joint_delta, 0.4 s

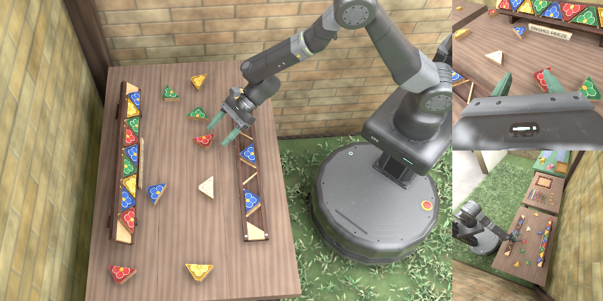R joints 52 53 77 89 34 66, 561 -438 76, 82 -15 -55, -18 -98 0, 68. Torso joints 420. Base. Camera 1147 149 1264, -39 -37 -84, -68 73 0

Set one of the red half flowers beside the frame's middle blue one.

R484510503682366430500
